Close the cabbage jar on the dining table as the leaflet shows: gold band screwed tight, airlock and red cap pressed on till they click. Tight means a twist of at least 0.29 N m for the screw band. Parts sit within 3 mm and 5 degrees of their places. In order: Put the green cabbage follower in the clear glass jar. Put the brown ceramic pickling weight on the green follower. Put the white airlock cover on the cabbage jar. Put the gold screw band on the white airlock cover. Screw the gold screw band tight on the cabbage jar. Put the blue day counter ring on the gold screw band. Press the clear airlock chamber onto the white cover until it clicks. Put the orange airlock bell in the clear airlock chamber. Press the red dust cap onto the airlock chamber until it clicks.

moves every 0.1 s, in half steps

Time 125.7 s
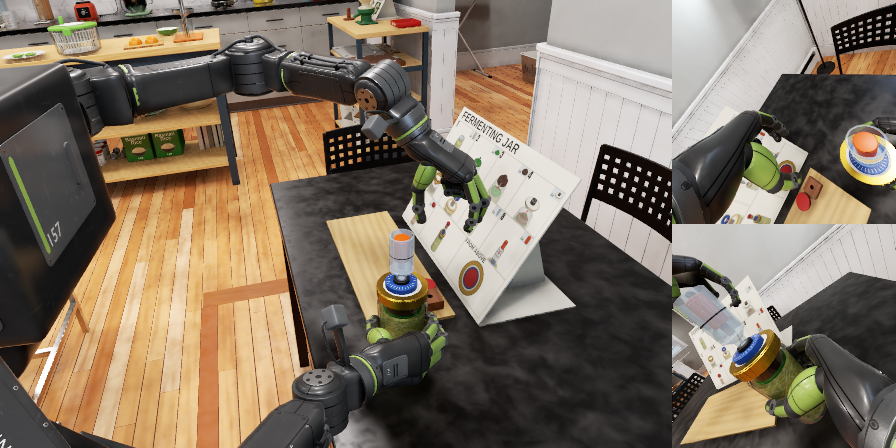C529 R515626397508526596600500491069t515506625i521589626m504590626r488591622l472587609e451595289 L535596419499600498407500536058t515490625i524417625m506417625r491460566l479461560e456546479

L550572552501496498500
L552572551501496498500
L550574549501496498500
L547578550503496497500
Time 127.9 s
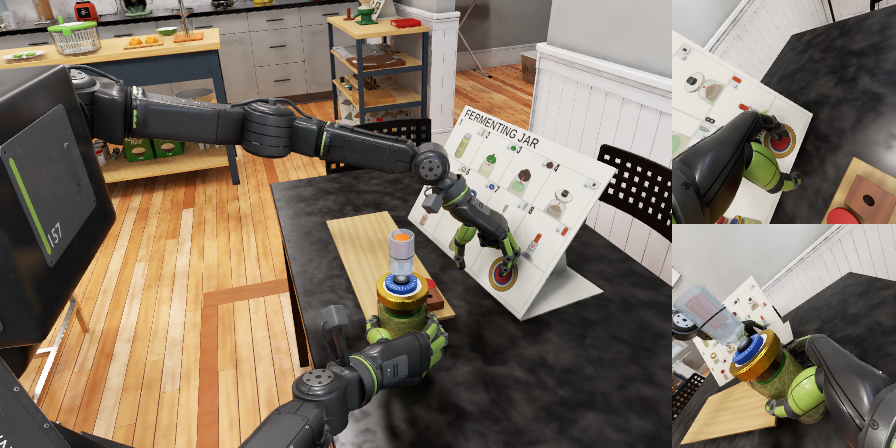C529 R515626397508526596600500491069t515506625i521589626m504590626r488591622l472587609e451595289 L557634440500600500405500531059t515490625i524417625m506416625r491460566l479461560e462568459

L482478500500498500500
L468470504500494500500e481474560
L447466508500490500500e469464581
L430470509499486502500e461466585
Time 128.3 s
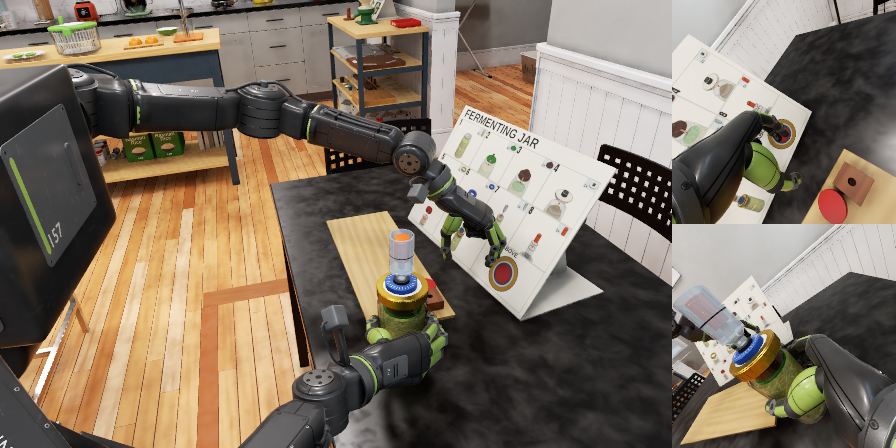C529 R515626397508526596600500491069t515506625i521589626m504590626r488591622l472587609e451595289 L549628442500600501403500525059t515490625i524417625m506416625r491460566l479461560e458562472

L419480510499482502500
Rt500527497i500485500r500496500 L419492510499482502500
L431512508499484502500
L449526505499488502500
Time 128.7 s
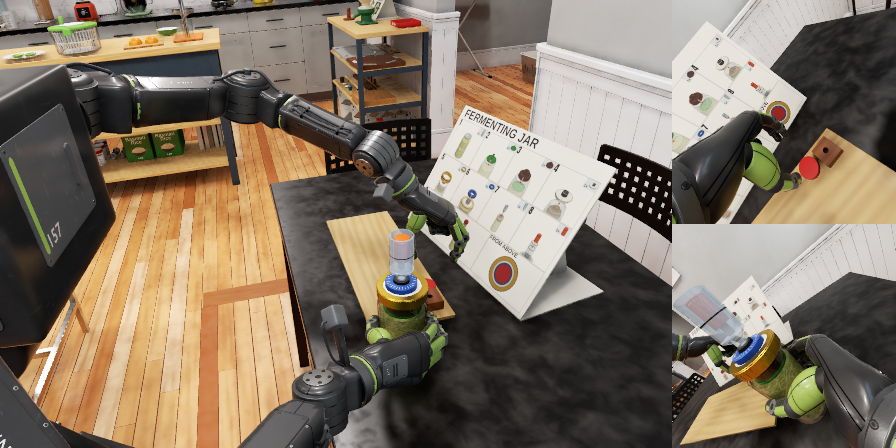C529 R515626397508526596600500491069t515506625i521589626m504590626r488591622l472587609e451595289 L534629444500600500401500513059t515490625i524417625m506417625r491460566l479461560e449559486

L470534501
L487530500
L496516499
hold
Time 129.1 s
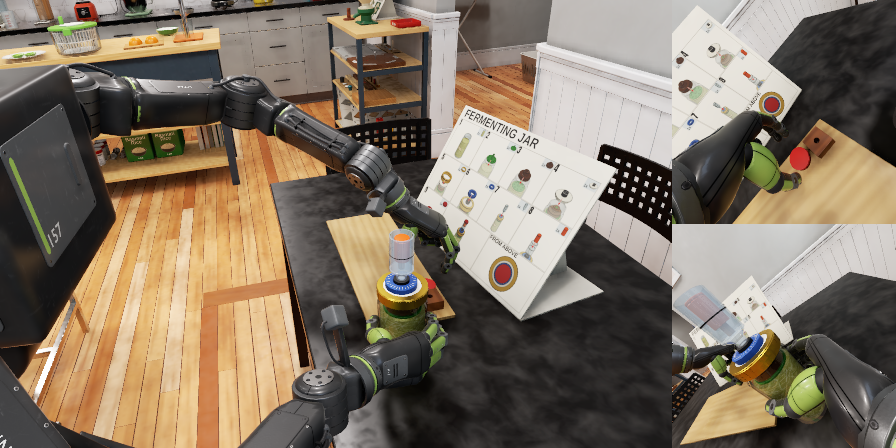C529 R515626397508526596600500491069t515506625i521589626m504590626r488591622l472587609e451595289 L531634444500600500401500512059t515490625i524417625m506417625r491460566l479461560e447563488

L497498500
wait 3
L500498500
hold
hold
L497508497
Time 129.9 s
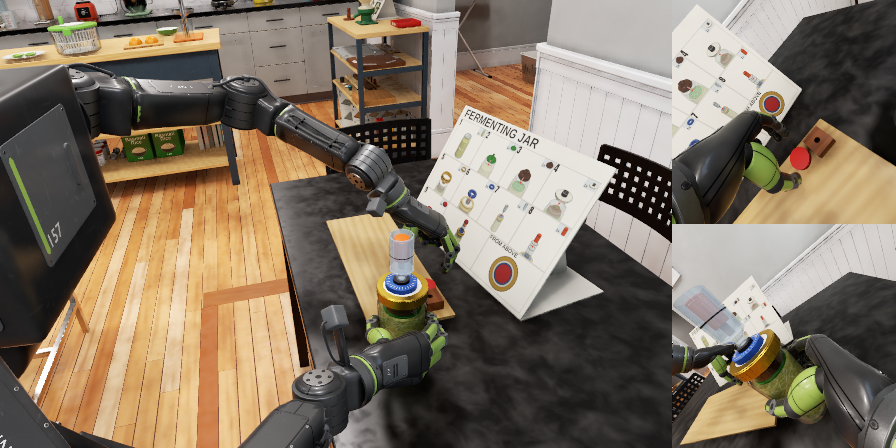C529 R515626397508526596600500491069t515506625i521589626m504590626r488591622l472587609e451595289 L531634444500600500401500512059t515490625i524417625m506417625r491460566l479461560e447563487

L498522496
L498532496
L498534496
L497530500e506510489
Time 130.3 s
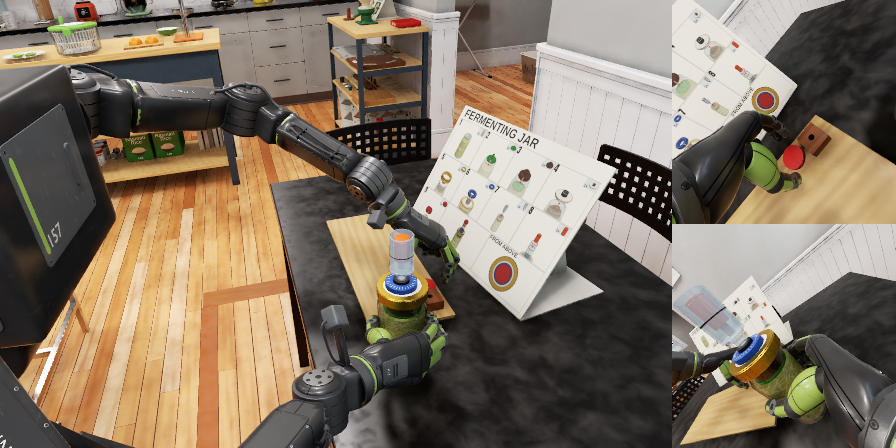C529 R515626397508526596600500491069t515506625i521589626m504590626r488591622l472587609e451595289 L531639444499600500401499512059t515490625i524417625m506417625r491460566l479461560e447566486

L497524500t500495500i500506500m500506500
L500512500t500489500i500512500m500512500
L498506499t500489500i500512500m500512500
L498500499t500489500i500505500m500505500
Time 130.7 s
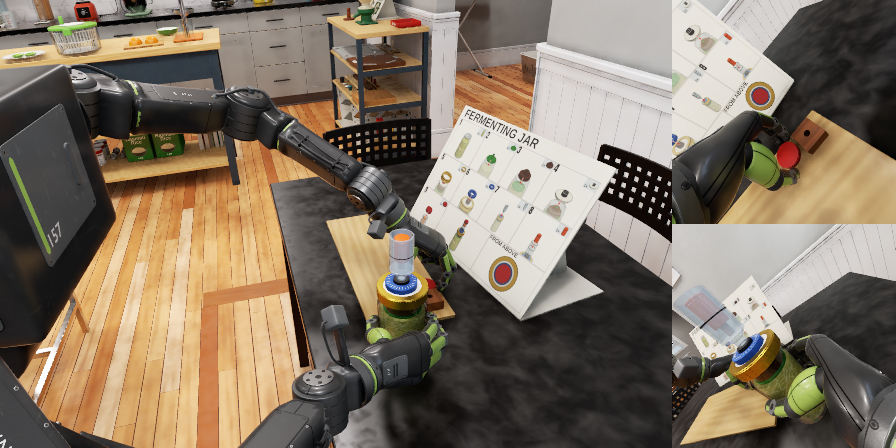C529 R515626397508526596600500491069t515506625i521589626m504590626r488591622l472587609e451595289 L531644444500600500401500512039t515481625i524427625m506427625r491460566l479461560e448567485

Lt500497500i500505500m500505500
Lt501491498i500506499m500506498r500500499l500500499
Lt502480494i499512497m499512496r500500497l500500497
Lt503469490i498514496m499514494l501500497
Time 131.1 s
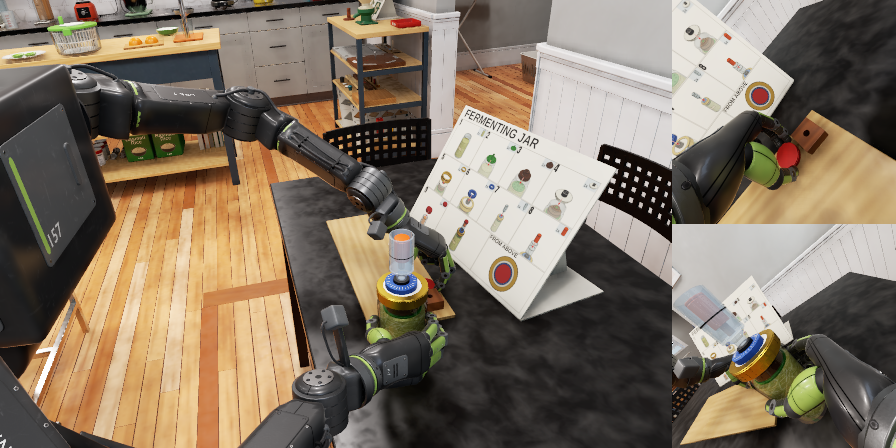C529 R515626397508526596600500491069t515506625i521589626m504590626r488591622l472587609e451595289 L531645444500600500401500512035t515480624i524431625m506429625r491460565l479461559e448567484

Lr500500497
L497494500t502469490i498516496m500517494r500500497l501499497
L498482499
L498466499r499500497l500500498
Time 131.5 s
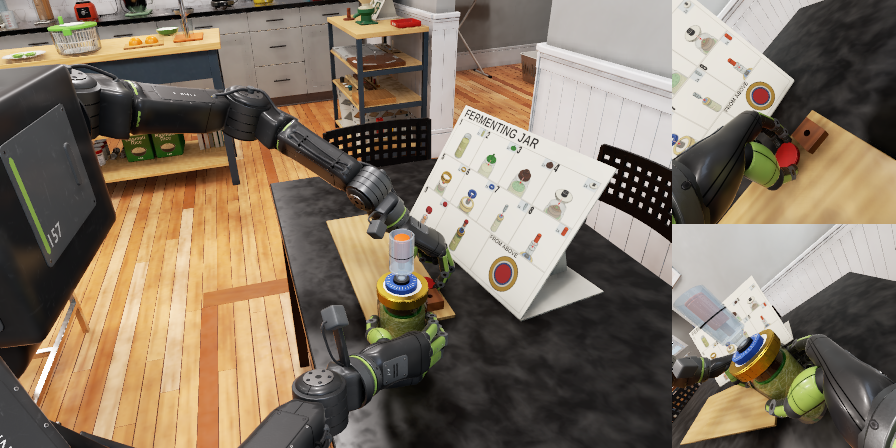C529 R515626397508526596600500491069t515506625i521589626m504590626r488591622l472587609e451595289 L531644444499600500401499512033t516478624i524431625m506429625r491460562l480461555e447567485

L496446492t502472491i498514496m500515495r499500497l500500498
L493430486501504498500t501474493i498512497m500514496l500500498
L489416475501508498500t501477494i498511497m500513496r500499498l500499498
L486408467500510500500t501478494i498510497m500512496r500499498e501454511
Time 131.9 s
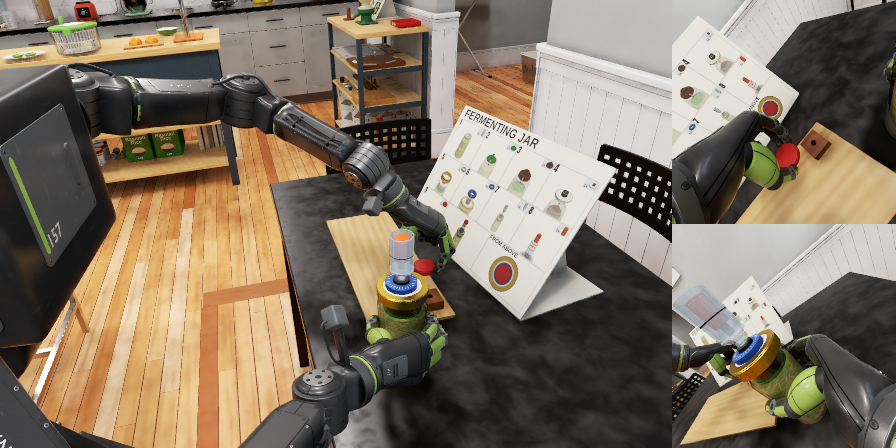C529 R515626397508526596600500491069t515506625i521589626m504590626r488591622l472587609e451595289 L530630441501600500401501515033t515479624i524431625m506429626r490460558l479460553e447561488

L484404460499510502500t501480495m500511496l500499499
L483406455500510500500t501482496i498509498r500499499l500499499
L481412451500512500500t501481496
L479412446500512500500t502478495i498510498r500499499l500499499
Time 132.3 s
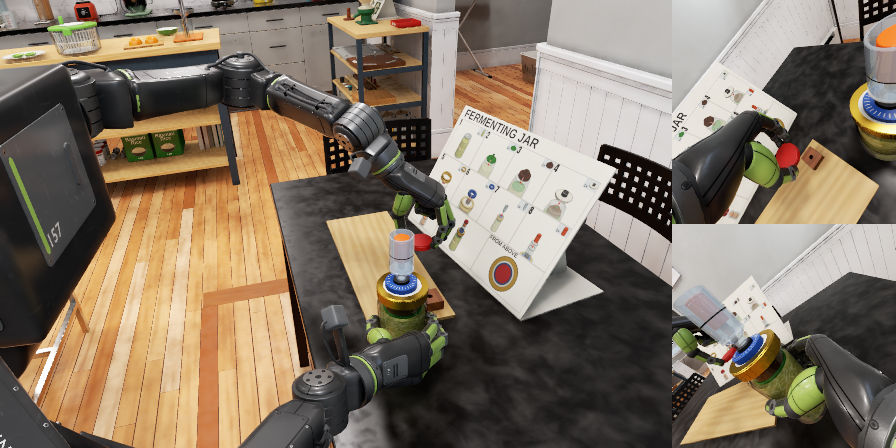C529 R515626397508526596600500491069t515506625i521589626m504590626r488591622l472587609e451595289 L527610432501600500403501522034t515479624i524431625m507430625r490459557l478459551e447552489

L478414445502512501500t502477494m499512496r500499499e517456486
L478416442502512501500i499511497r500498499
L476420441499510502500
Rt501527497 L474420437499510502500
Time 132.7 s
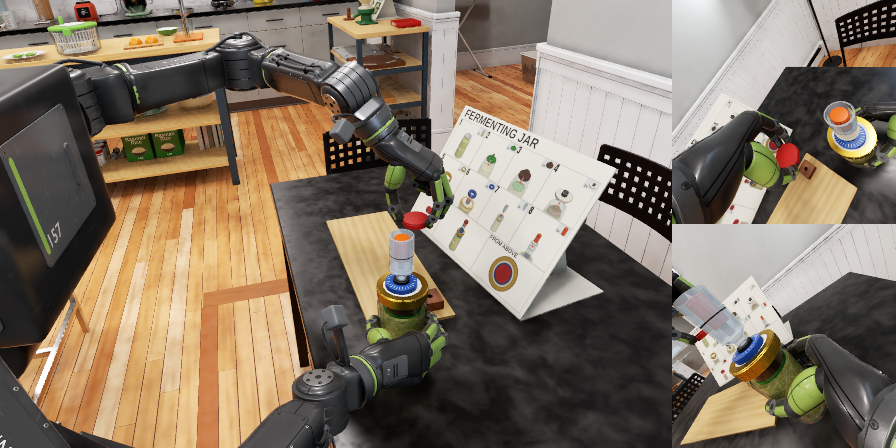C529 R515626397508526596600500491069t515506625i521589626m504590626r488591622l472587609e451595289 L522592419500600500405500530034t515479624i524432625m506430625r490457556l478458551e451543486

L474424434500512500500t502476494
L475434433500510500500
L476450435500508500500
L476466444500506500500e518474468
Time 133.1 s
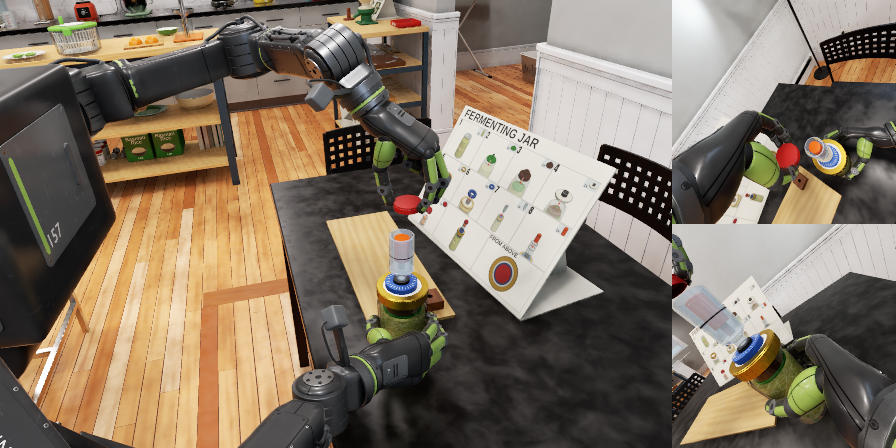C529 R515626397508526596600500491069t515506625i521589626m504590626r488591622l472587609e451595289 L517578405500600500407500537033t515479624i524432625m506430625r490457556l478458551e455537479

L482490456
L486510467
L490526481
L495528493
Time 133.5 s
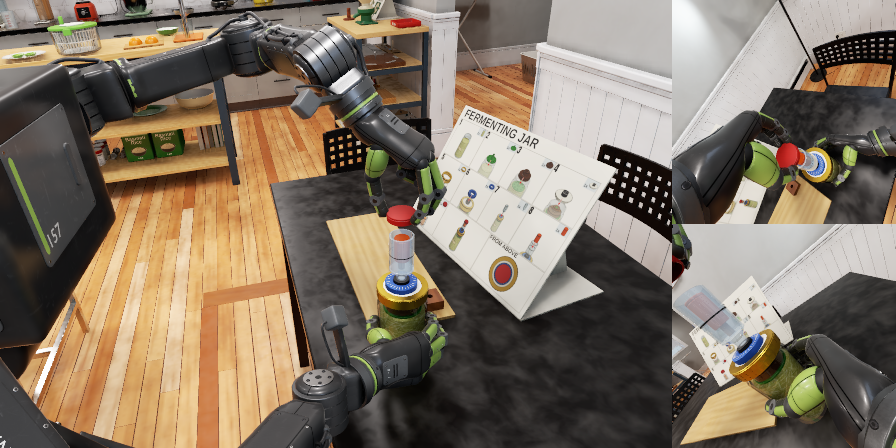C529 R515626397508526596600500491069t515506625i521589626m504590626r488591622l472587609e451596290 L515579398500600500408500539033t515479624i524432625m506430625r490457556l478458551e458536475

L497518497
hold
hold
hold
L497500500
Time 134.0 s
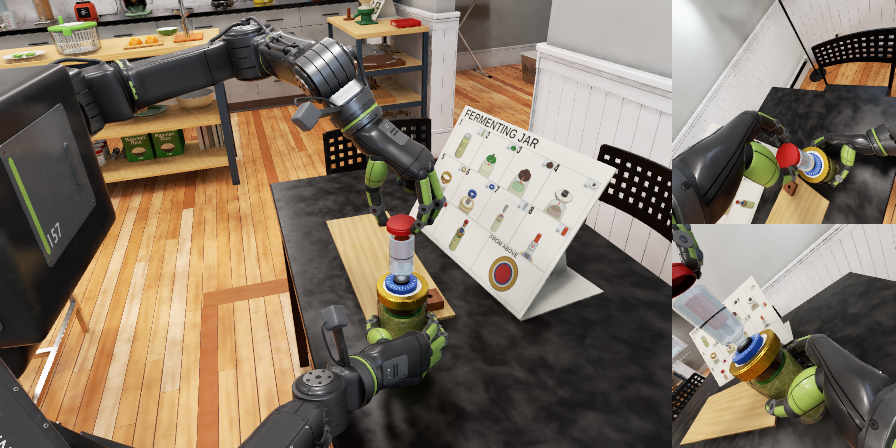C529 R515626397508526596600500491069t515506625i521589626m504590626r488591622l472587609e451595289 L515582397500600500408500539033t515479624i524432625m506430625r490457556l478458551e458537475

L497504500
L496508499
L498508499
L498508499
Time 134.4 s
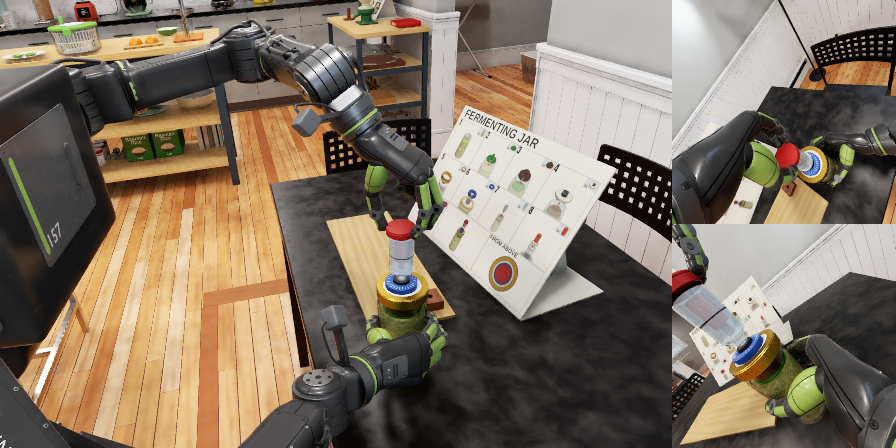C529 R515626397508526596600500491069t515506625i521589626m504590626r488591622l472587609e451596289 L515584397500600500408500539033t515479624i524432625m506430625r490457556l478458551e458538475

L497508500
L497508500
L499508502
L497508500
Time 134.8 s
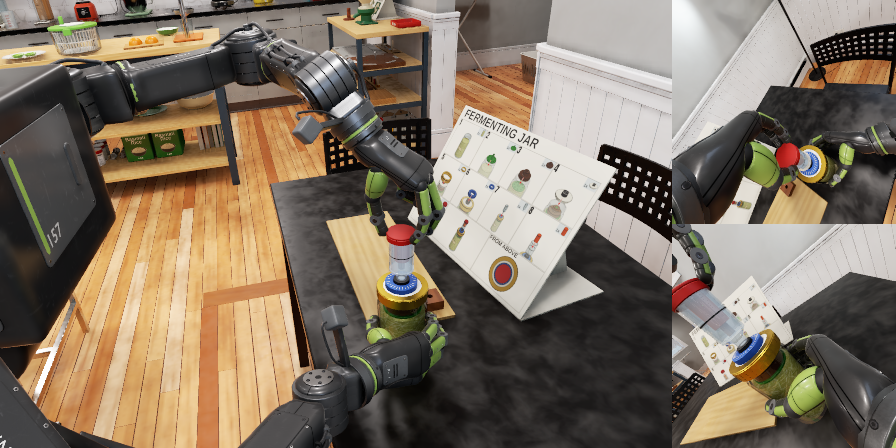C529 R515626397508526596600500491069t515506625i521589626m504590626r488591622l472587609e451596289 L515586397500600500408500539033t515479624i524432625m506430625r490457556l478458551e458539475

L497506500
hold
hold
L497506500
L497510500
